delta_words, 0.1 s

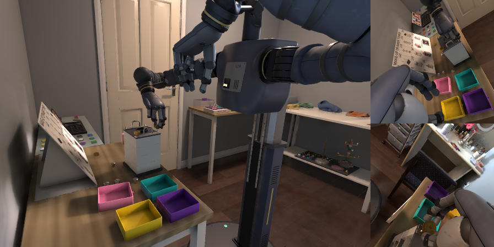R -107 230 815, 0 100 0, 60 0 -80, 16, tips 15 31 124, 24 61 126, 6 63 125, -10 43 56, -22 42 51. L 27 40 488, 0 100 0, 71 0 -71, 26, tips 15 -26 124, 24 -67 125, 6 -67 125, -10 -40 66, -21 -39 60. Base. Camera 437, 1 26 97, 100 -3 0

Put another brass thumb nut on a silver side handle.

R down 2 tipright 1 close 15t503519494i498489497m500491496r499499500l501499501 L right 0t500500500i500500500m500499500r500500500l500500500 B500500500
